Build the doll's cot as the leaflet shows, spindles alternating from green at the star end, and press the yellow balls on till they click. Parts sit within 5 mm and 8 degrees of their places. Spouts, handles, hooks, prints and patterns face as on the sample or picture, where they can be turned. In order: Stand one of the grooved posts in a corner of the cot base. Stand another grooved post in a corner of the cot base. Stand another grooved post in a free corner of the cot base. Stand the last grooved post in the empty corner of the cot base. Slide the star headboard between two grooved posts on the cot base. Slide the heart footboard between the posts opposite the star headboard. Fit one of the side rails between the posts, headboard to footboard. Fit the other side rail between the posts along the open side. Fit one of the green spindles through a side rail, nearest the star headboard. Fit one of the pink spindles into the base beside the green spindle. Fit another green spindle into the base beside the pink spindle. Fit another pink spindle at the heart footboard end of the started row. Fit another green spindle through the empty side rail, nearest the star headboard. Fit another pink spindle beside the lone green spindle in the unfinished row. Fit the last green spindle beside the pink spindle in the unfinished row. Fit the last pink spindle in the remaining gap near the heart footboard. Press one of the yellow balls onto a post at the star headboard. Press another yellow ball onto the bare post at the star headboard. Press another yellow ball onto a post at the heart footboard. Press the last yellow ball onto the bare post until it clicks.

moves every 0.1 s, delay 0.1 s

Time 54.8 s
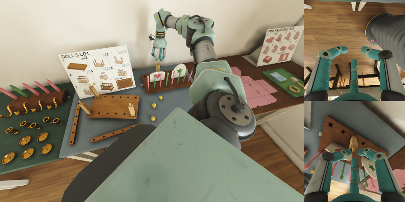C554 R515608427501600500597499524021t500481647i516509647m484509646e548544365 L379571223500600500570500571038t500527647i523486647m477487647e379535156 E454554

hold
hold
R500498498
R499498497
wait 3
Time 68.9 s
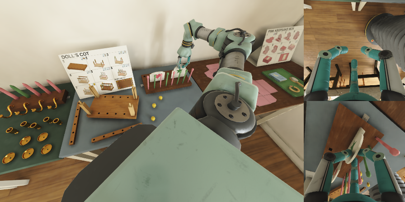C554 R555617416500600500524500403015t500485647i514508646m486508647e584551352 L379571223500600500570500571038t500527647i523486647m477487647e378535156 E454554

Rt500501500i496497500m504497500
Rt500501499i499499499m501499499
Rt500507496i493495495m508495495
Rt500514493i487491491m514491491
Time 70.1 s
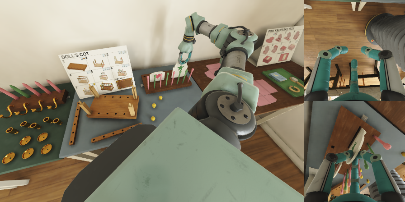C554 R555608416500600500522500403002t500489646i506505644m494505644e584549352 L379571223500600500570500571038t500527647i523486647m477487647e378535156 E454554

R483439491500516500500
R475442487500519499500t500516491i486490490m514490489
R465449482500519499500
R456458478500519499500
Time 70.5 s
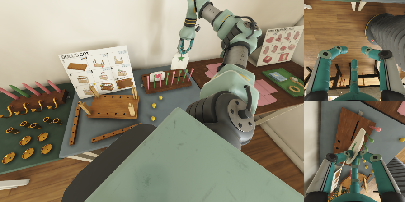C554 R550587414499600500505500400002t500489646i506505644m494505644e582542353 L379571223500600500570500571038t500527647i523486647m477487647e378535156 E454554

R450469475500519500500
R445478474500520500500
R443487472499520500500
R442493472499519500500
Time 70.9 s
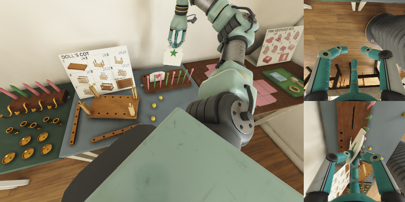C554 R533574406500600501480501402002t500489646i506506644m495506644e577538355 L379571223500600500570500571038t500527647i523486647m477487647e378535156 E454554

R442497471499519501500
R442499472500519501500
R442499471500520501500m514490490
R442499471500520500500
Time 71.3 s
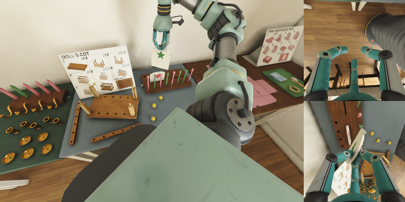C554 R512573396500600500458500409002t500489646i506506644m495506644e567537359 L379571223500600500570500571038t500527647i523486647m477487647e378535156 E454554

R442498471500520500500
R442498472500520500500
R442498472500520501500
R442499472500519501500e450498506
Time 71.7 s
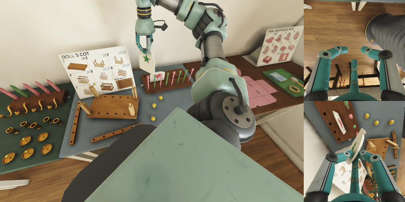C554 R490573387501600500437501423002t500489646i506506644m495506644e553537363 L379571223500600500570500571038t500527647i523486647m477487647e379535156 E454554

R442499472500519501500e449496503
R442498472500519501500
R442498472500520501500
R442498472500520500500e443495494
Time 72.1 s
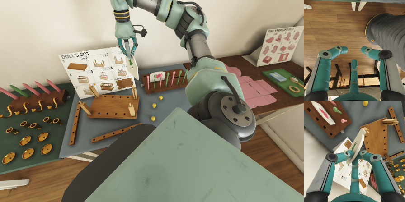C554 R469573377500600500420500440002t500489646i506506644m495506644e535536365 L379571223500600500570500571038t500527647i523486647m477487647e379535156 E454554

R443499472500520500500
R443498472500520500500
R443499472500519501500
R443499472500519501500e441496480
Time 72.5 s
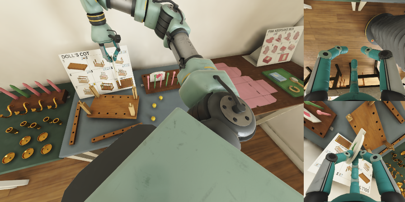C554 R448573367501600500408501462002t500489646i506506644m495506644e515534363 L379571223500600500570500571038t500527647i523486647m477487647e379535156 E454554

R443499472501519501500
R443498472501520501500
R443498472500519501500
R445499473500518501500
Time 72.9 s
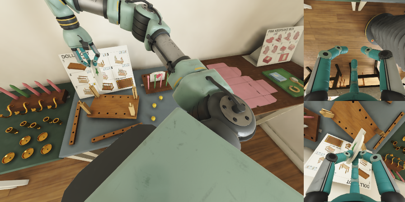C554 R426573357500600500401500485002t500489646i506506644m495506644e494533355 L379571223500600500570500571038t500527647i523486647m477487647e379535156 E454554

R451500476500513501500
R459501480500508501500
R473503487
R486506493
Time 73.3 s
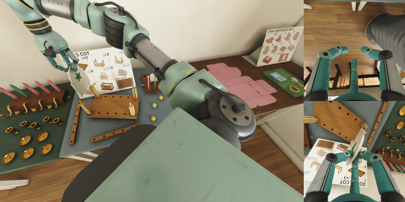C554 R407573348500600500400500503002t500489646i506506644m495506644e476532342 L379571223500600500570500571038t500527647i523486647m477487647e380535157 E454554

R497505497
R501502499
R502499500
hold
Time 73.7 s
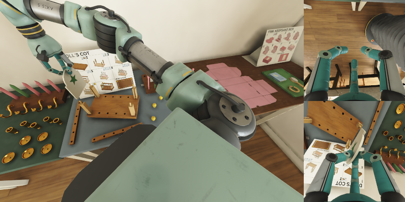C554 R403575347500600500400500504002t500489646i506506644m495506644e472533338 L379571223500600500570500571038t500527647i523486647m477487647e379535157 E454554

hold
hold
hold
R503499500
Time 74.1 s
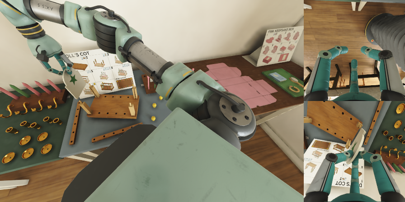C554 R403575347500600500400500503002t500489646i506506644m495506644e472533338 L379571223500600500570500571038t500527647i523486647m477487647e379535157 E454554

R505499501
hold
hold
hold
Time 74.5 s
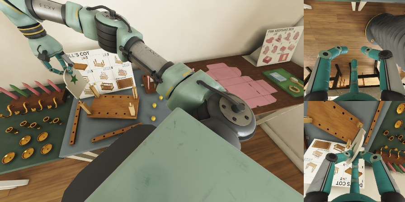C554 R404575347500600500400500504002t500489646i506506644m495506644e472533339 L379571223500600500570500571038t500527647i523486647m477487647e379535157 E454554

hold
R502498500500501499500
R502498501500501497500
R502498501500501496500
R502499501500501496500
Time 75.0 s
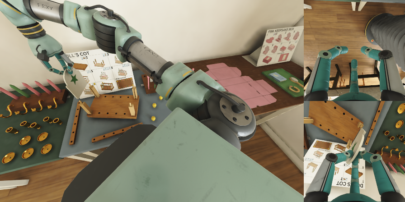C554 R404575347502600500400502504002t500489646i506506644m495506644e471533338 L379571223500600500570500571038t500527647i523486647m477487647e379535157 E454554

R502501500
R502503500
R503504500500500499500
R503505500
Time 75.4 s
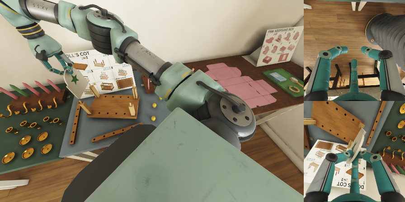C554 R404576348505600499400505505002t500489646i506506644m495506644e469532335 L379571223500600500570500571038t500527647i523486647m477487647e379535157 E454554

R503505500
R502506499
R502506499
R503505499
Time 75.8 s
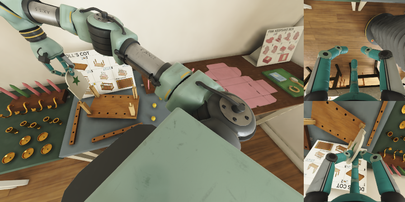C554 R404578348506600499400506505002t500489646i506506644m495506644e469533335 L379571223500600500570500571038t500527647i523486647m477487647e379535157 E454554

R503505500
R503505500
R503506500
R502506500
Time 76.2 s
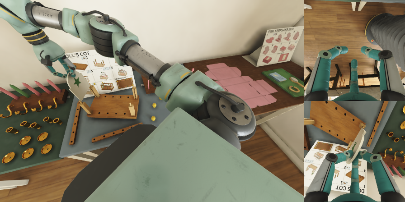C554 R404581348506600499400506505002t500489646i506506644m495506644e469535336 L379571223500600500570500571038t500527647i523486647m477487647e379535157 E454554

R502506500
R502505499
R503505499
R503505499
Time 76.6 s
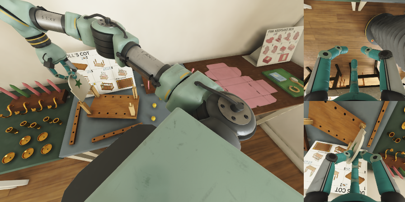C554 R404583348506600499400506505002t500489646i506506644m495506644e469537336 L379571223500600500570500571038t500527647i523486647m477487647e379535157 E454554

R503505500
R502505499
hold
R502502499
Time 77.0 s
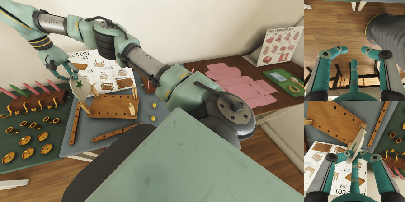C554 R404585348506600499400506505002t500489646i506506644m495506644e470538337 L379571223500600500570500571038t500527647i523486647m477487647e379535157 E454554

hold
hold
hold
R502506499
R502515499500499501500
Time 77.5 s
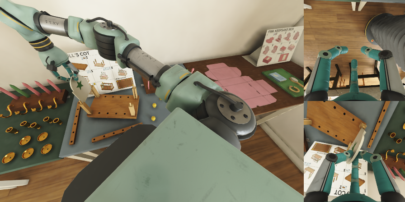C554 R404586348506600499400506505002t500489646i506506644m495506644e470539337 L379571223500600500570500571038t500527647i523486647m477487647e379535157 E454554

R502525499
R503529499
R502532499
R502532499
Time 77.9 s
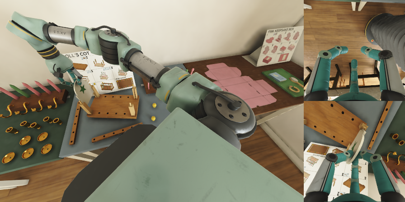C554 R404595347505600499400505504002t500489646i506506644m495506644e471544339 L379571223500600500570500571038t500527647i523486647m477487647e379535157 E454554

R502529499
R502524499
R502518499
R502513499
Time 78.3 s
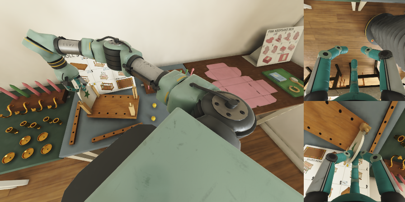C554 R404605347505600499400505504002t500489646i506506644m495506644e471552340 L379571223500600500570500571038t500527647i523486647m477487647e379535157 E454554

R502507499
hold
hold
hold
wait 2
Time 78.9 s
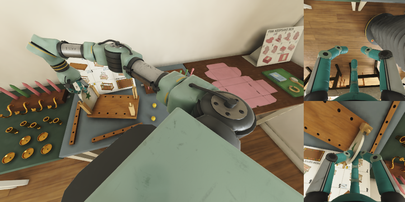C554 R404608347505600500400505504002t500489646i506506644m495506644e471554340 L379571223500600500570500571038t500527647i523486647m477487647e379535157 E454554

R501500499
hold
hold
R502500499
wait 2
R502499499t500508496i493495495m507495495
Rt500499500i499500500m501500500
Rt500498500i501501500m499501500
Rt500498500i502501500m498501500
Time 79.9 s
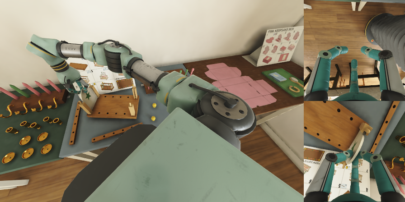C554 R403608347505600500400505504004t500487647i506506644m494506645e471554340 L379571223500600500570500571038t500527647i523486647m477487647e379535157 E454554

Rt500497500i503501500m497502500
R502496500t500494500i506502501m494503501
R502488500i507502502m493503502
R503478500500499500500i507502502m493502502
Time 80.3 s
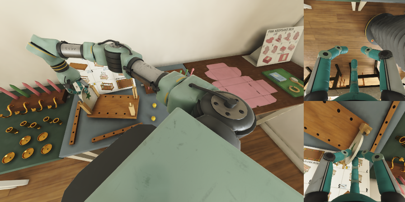C554 R404608347505600499400505504014t500482647i511508645m489509645e471554340 L379571223500600500570500571038t500527647i523486647m477487647e379535157 E454554

R507470502500498500500
R514467506500495500500t500498500i505502501m495501501
R529474515500489500500t500498500e524488521
R544483523500481501500t500498500e539495533
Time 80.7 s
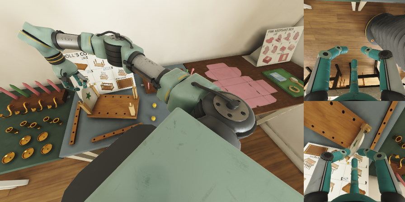C554 R406598348505600500400505500024t500480647i517510647m483510647e473548341 L379571223500600500570500571038t500527647i523486647m477487647e379535157 E454554

R554494529499475501500e551500538
R558501530499472501500e555503536
R558505530499472500500e555504530
R557506530500472500500
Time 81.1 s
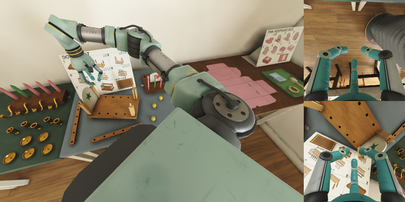C554 R424598358503600501405504470027t500478647i519511647m481511647e490549354 L379572223500600500570500571038t500527647i523486647m477487647e379535156 E454554

R557509530500472500500
R557508530500472500500
R557508530499472500500
R558510530499472500500
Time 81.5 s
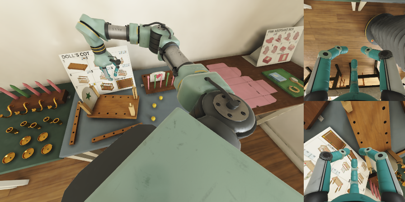C554 R444600369502600502421503439027t500478647i519511647m481511647e511549363 L379571223500600500570500571038t500527647i523486647m477487647e379535156 E454554

R557509530499471501500
R557509530499471501500
R557509530499471500500
R557509530500472500500
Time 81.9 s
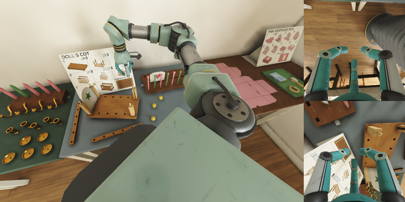C554 R465604380501600502448502415027t500478647i519511647m481511647e531549366 L379571223500600500570500571038t500527647i523486647m477487647e379535156 E454554

R556509530500472500500
R556509530500472500500
R556510530499472500500
R556510530499472500500
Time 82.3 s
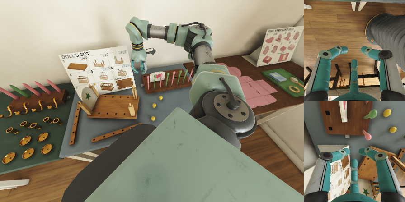C554 R485608391500600501480501402027t500478647i519511647m481511647e549549365 L379571223500600500570500571038t500527647i523486647m477487647e379535156 E454554

R555511529499472500500
R553512528500473500500
R545512523500478500500
R535512518500485500500
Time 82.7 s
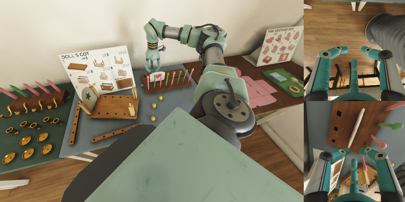C554 R504612401500600500514500401027t500478647i519511647m481511647e562550362 L379571223500600500570500571038t500527647i523486647m477487647e379535156 E454554

R522512511
R513512506
R506508502
R502503500
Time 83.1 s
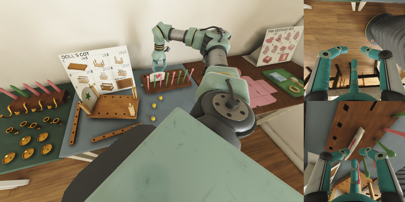C554 R512617406500600500523500403027t500478647i519511647m481511647e566551361 L379571223500600500570500571038t500527647i523486647m477487647e378535156 E454554

hold
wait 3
R499498499500499500500
hold
hold
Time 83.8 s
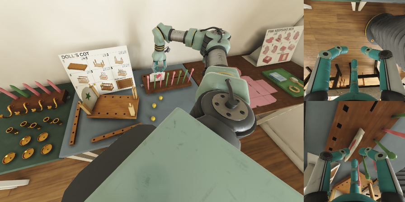C554 R512618406500600500523500403027t500478647i519511647m481511647e566552361 L379571223500600500570500571038t500527647i523486647m477487647e379535156 E454554

hold
R500505498
R500513498
R500518498
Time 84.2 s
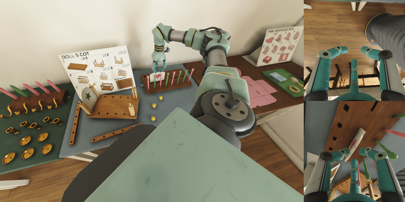C554 R512619406500600500524500403027t500478647i519511647m481511647e566552361 L379571223500600500570500571038t500527647i523486647m477487647e379535156 E454554

R500518499
R501515499
R501511499
R501506499
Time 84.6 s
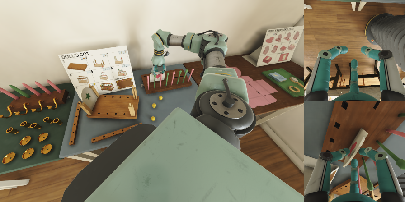C554 R512625406500600500524500403027t500478647i519511647m481511647e566555361 L379571223500600500570500571038t500527647i523486647m477487647e379535156 E454554

hold
hold
Rt500504500i496498500m505498500
Rt500505500i495497500m505497500
Rt500505500m505497500
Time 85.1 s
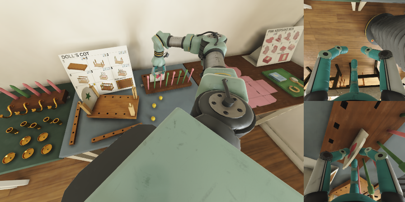C554 R512627406500600500524500403026t500479647i518510647m482510647e565555361 L379571223500600500570500571038t500527647i523486647m477487647e379535156 E454554

Rt500505500i495497500m505497500
Rt500505500i495497500m505497500
Rt500505500i495497500m506497500
Rt500505500i495497499m506497499
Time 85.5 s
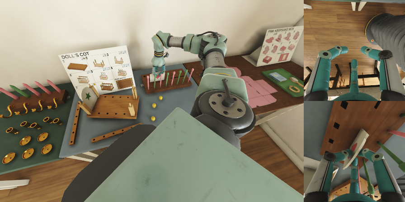C554 R512627406500600500524500403012t500485647i512507647m488507647e565555361 L379571223500600500570500571038t500527647i523486647m477487647e379535156 E454554

Rt500500499i494497499m501499499
Rt500499499i495496499m500499499
Ri495496499
Rt500506498i496497497m505496497
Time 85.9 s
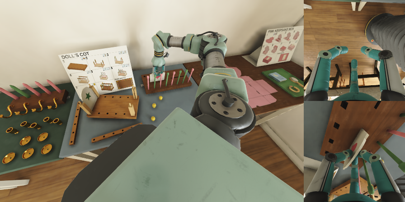C554 R512627406500600500524500403007t500485647i507505647m491506647e565555361 L379571223500600500570500571038t500527647i523486647m477487647e379535156 E454554

Rt500513495i490493493m513492493
Rt500518491i484490487m520489487
Rt500518491i482488486m519488487
R500497499t500517491m518488486
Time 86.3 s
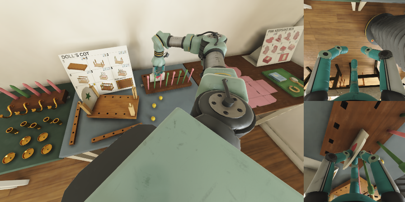C554 R512627406500600500524500403002t500488646i505504646m494505646e565555361 L379571223500600500570500571038t500527647i523486647m477487647e379535156 E454554

R500490499
R500480499
R501469499500499500500
R500461498500497500500
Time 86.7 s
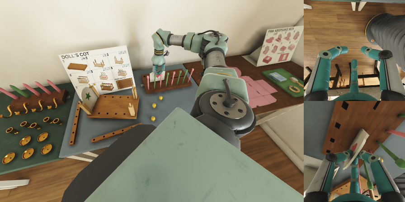C554 R512623406500600500524500403001t500488646i505504646m494504645e566554361 L379571223500600500570500571038t500527647i523486647m477487647e379535156 E454554

R499454497500491500500
R497449496500485500500
R494447493500480500500
R491447489500479500500
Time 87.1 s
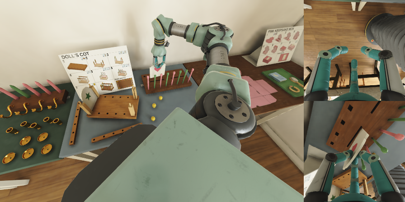C554 R511607405500600500536500407001t500488646i505504646m494504645e567549361 L379571223500600500570500571038t500527647i523486647m477487647e379535156 E454554

R485450484500478500500
R481454479500478500500
R475462473500478499500
R471470467500478499500
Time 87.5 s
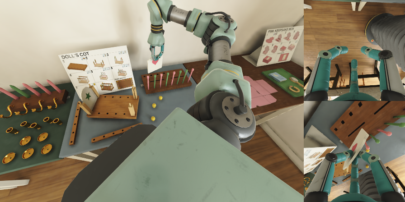C554 R506589399499600500560501420001t500488646i505504646m494504645e565541361 L379571223500600500570500571038t500527647i523486647m477487647e379535156 E454554

R466480463500478500500
R465489461500479500500
R464495460499479500500
R466498459499479500500m518489487
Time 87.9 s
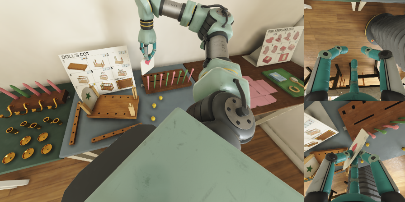C554 R493583387500600501579500439001t500488646i505504646m494504645e560537362 L379571223500600500570500571038t500527647i523486647m477487647e379535156 E454554

R467499457499478500500
R470499455500478501500
R473499453500478501500
R477499452500479501500
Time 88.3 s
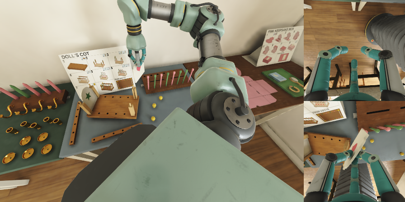C554 R481583371500600500593500463001t500488646i505504646m494504645e551535364 L379571223500600500570500571038t500527647i523486647m477487647e379535156 E454554

R481499450500479500500
R486499449499480500500
R490499453499483500500
R493500459499488500500
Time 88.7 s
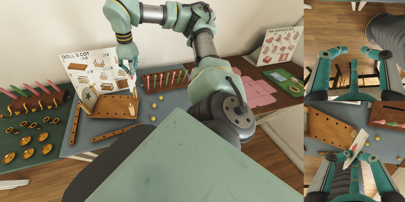C554 R474583354500600500599500488001t500488646i505504646m494504645e544535365 L379571223500600500570500571038t500527647i523486647m477487647e379535156 E454554

R496504472e486498500
R498507483e493502501
R500506493
hold
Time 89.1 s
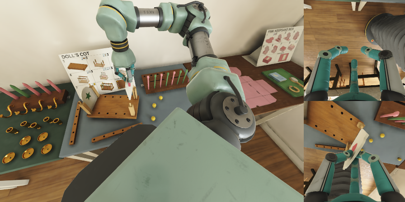C554 R472585344500600500600500496001t500488646i505504646m494504645e539534365 L379571223500600500570500571038t500527647i523486647m477487647e379535157 E454554

hold
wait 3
R502499500
R502499501
hold
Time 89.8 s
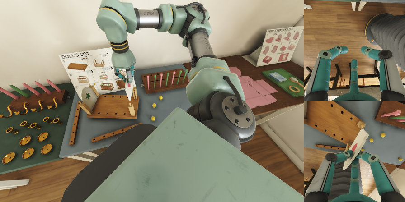C554 R473585344500600500600500496001t500488646i505504646m494504645e539535365 L379571223500600500570500571038t500527647i523486647m477487647e379535156 E454554

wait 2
R501499499
R502499499500499502500
R502499498500499503500
R503501498500500503500
